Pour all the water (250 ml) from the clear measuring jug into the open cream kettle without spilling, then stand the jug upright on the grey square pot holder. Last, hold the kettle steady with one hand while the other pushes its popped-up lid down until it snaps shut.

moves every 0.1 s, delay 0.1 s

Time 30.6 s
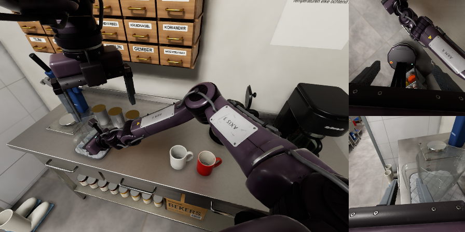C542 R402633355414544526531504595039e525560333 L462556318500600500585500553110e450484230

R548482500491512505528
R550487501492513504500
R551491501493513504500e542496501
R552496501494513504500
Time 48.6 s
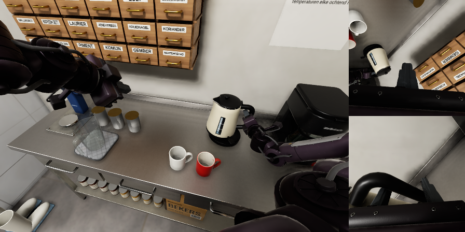C542 R598632399519520596564572472061e613555297 L465561348528564571451446568000e404504234

R511514495501502507500e494513511
R505504498e493511511
R498504497e493512509 L499500496
R498501497e495510507
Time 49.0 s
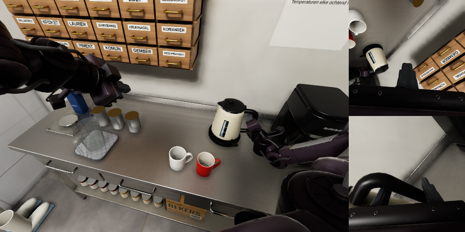C542 R604639400523520595563572470061e611557301 L465560348528564571451446568000e404504233

R498499497e495508506
R499499496e495507506
Re496506506
R498499497500500504500e496507504
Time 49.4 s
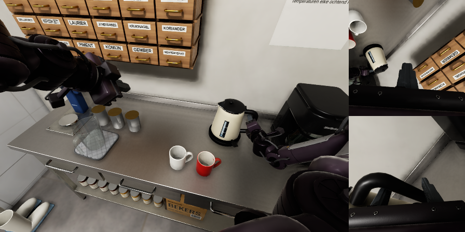C542 R604639401523519596562573471061e610558303 L465559348528564572451446568000e405504234

Re497506505
Re496506505
hold
hold
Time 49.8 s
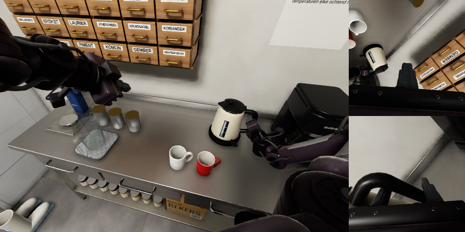C542 R604639401523519595561573471061e610558303 L465559348528564572451446568000e405504234

R499502497502499498521
R499502497502499497500
R499503497500500498500
R500504496499500499500
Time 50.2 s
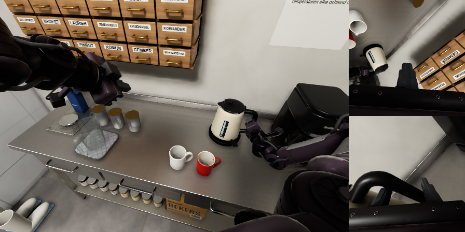C542 R604639401523517596565571472059e609559305 L465559348528564572451446568000e405504235

R499504492498500499500
R499500488497500498500
R496496480495500499500
R493493472493500501500e514487477 Le501500502
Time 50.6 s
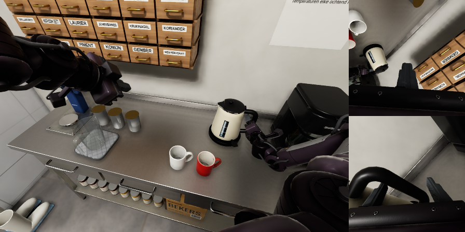C542 R604640398524519595567568470082e610558303 L466559348528564571451446568000e405504234

R493490469492500502500e514482473
R493486470491499502500e514477469
R492481474490499503500
R493478477490500503500
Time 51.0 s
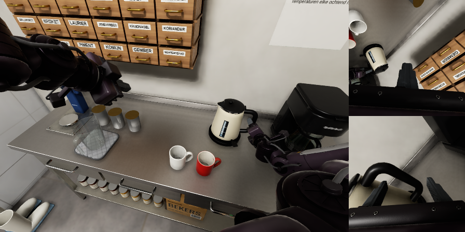C542 R601636387523531592565565462082e617551291 L465559348528564572451446568000e405504235

R494476480492500502500
R495476482493500502500
R497481487494500502500
R498488491496500501500
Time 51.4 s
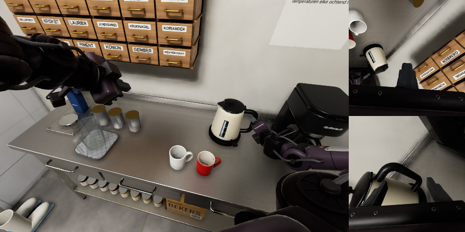C542 R599625377522545587563562452082e621540271 L465559348528564572451446568000e405504235

R499494495
hold
hold
hold
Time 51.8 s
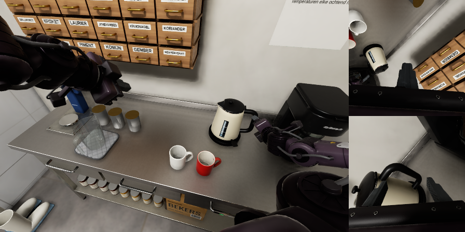C542 R598624376522547586563560451082e621539269 L466559349528564572451446568000e405504235

hold
hold
R500499499
R500500500
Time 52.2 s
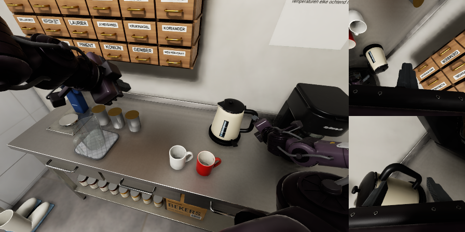C542 R598624376522547586563561451082e621539269 L465559348528564572451446568000e405504235

R500499500
hold
hold
hold
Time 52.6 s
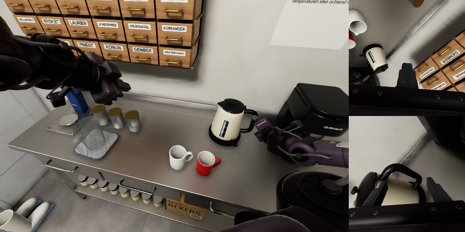C542 R599624376522547586563560451082e621539269 L465559348528564572451446568000e405504235

L499499498500500500540
L499499498500500500540
L500499498500500500540
L500499498500500500540
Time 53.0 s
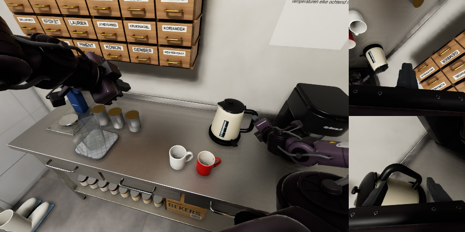C542 R599624377522547586563561451082e621539269 L465559348528564571451446568000e405504235

L500499498500500500540
L499499498501500500540
L499499498501500500536
hold
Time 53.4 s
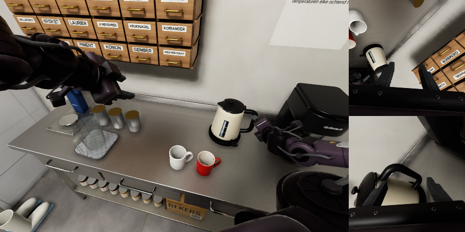C542 R599624376522547586563561451082e621539269 L465559348528564572451445568058e405504235

hold
hold
hold
hold
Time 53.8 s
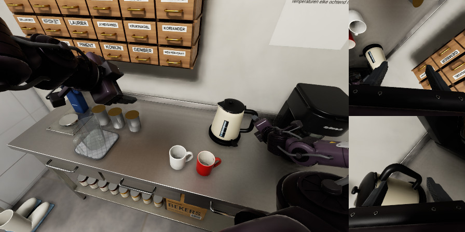C542 R599624377522547586563561451082e621539269 L465559348528564572451445568080e405504235

hold
hold
L499500499
hold
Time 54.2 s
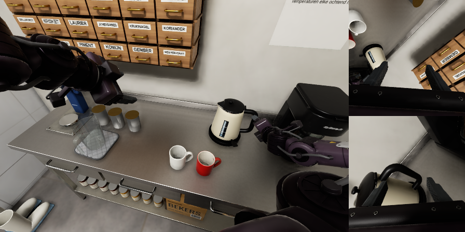C542 R599624377522547586563561451082e621539269 L465559348528564572451445568080e405504235

hold
hold
L500499498
hold
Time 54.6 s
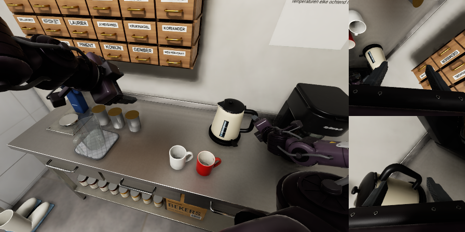C542 R599624376522547586563561451082e621539269 L465559349528564572451445568080e405504235

hold
hold
hold
hold
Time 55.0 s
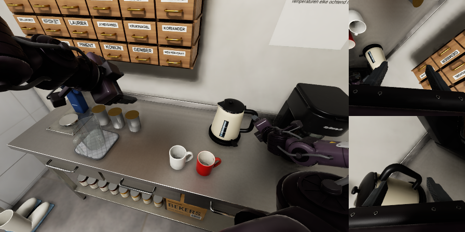C542 R599624376522547586563561451082e621539269 L465559349528564572451445568080e405504235

hold
hold
hold
hold
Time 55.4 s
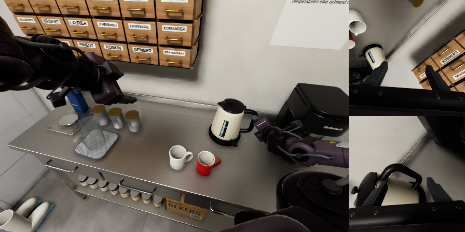C542 R599624376522547586563561451082e621539269 L465559349528564572451445568080e405504235

hold
hold
hold
hold
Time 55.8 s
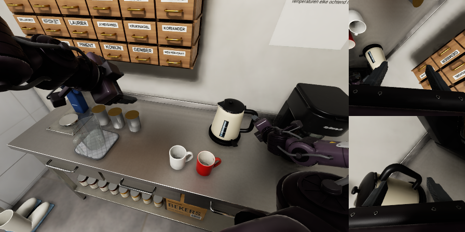C542 R599624376522547586563561451082e621539269 L465559349528564572451445568080e405504235

done
